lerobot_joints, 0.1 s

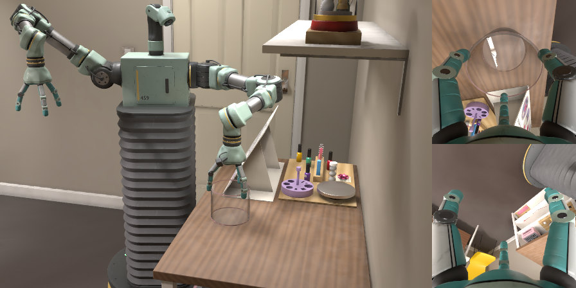R joints -8 129 12 118 -80 88 94, 354 -382 328, 0 0 -100, 0 100 0, 142, tips 0 -82 147, 71 41 147, -71 41 147. L joints 91 43 -99 80 -117 97 -80, 570 302 115, 0 0 -100, 4 -100 0, 125, tips 0 71 148, 61 -36 148, -59 -34 149. Torso joints 373. Base. Camera 1986 242 730, -95 1 -31, 0 100 1
{"right_j1.pos": -7.7, "right_j2.pos": 128.9, "right_j3.pos": 11.7, "right_j4.pos": 118.1, "right_j5.pos": -80.2, "right_j6.pos": 88.1, "right_j7.pos": 94.1, "right_grip.pos": 100, "right_thumb_x.pos": 0.0, "right_thumb_y.pos": -81.8, "right_thumb_z.pos": 146.7, "right_index_x.pos": 70.7, "right_index_y.pos": 40.8, "right_index_z.pos": 146.7, "right_middle_x.pos": -70.7, "right_middle_y.pos": 40.8, "right_middle_z.pos": 146.7, "left_j1.pos": 90.7, "left_j2.pos": 43.0, "left_j3.pos": -99.5, "left_j4.pos": 80.2, "left_j5.pos": -117.5, "left_j6.pos": 97.0, "left_j7.pos": -80.0, "left_grip.pos": 88, "left_thumb_x.pos": 0.0, "left_thumb_y.pos": 71.4, "left_thumb_z.pos": 148.2, "left_index_x.pos": 61.5, "left_index_y.pos": -35.6, "left_index_z.pos": 148.0, "left_middle_x.pos": -59.3, "left_middle_y.pos": -34.1, "left_middle_z.pos": 148.7, "t1.pos": 373.0, "forward.pos": 0.0, "left.pos": 0.0, "turn_left.pos": 0.0}

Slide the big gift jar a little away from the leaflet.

{"right_j1.pos": -7.9, "right_j2.pos": 129.0, "right_j3.pos": 11.7, "right_j4.pos": 118.0, "right_j5.pos": -80.2, "right_j6.pos": 88.0, "right_j7.pos": 94.0, "right_grip.pos": 100, "right_thumb_x.pos": 0.0, "right_thumb_y.pos": -81.8, "right_thumb_z.pos": 146.7, "right_index_x.pos": 70.7, "right_index_y.pos": 40.8, "right_index_z.pos": 146.8, "right_middle_x.pos": -70.7, "right_middle_y.pos": 40.8, "right_middle_z.pos": 146.8, "left_j1.pos": 90.5, "left_j2.pos": 42.9, "left_j3.pos": -99.5, "left_j4.pos": 80.3, "left_j5.pos": -117.7, "left_j6.pos": 96.7, "left_j7.pos": -79.7, "left_grip.pos": 79, "left_thumb_x.pos": 0.0, "left_thumb_y.pos": 72.4, "left_thumb_z.pos": 148.2, "left_index_x.pos": 60.5, "left_index_y.pos": -35.5, "left_index_z.pos": 148.0, "left_middle_x.pos": -59.3, "left_middle_y.pos": -33.1, "left_middle_z.pos": 148.7, "t1.pos": 373.0, "forward.pos": 0.0, "left.pos": 0.0, "turn_left.pos": 0.0}
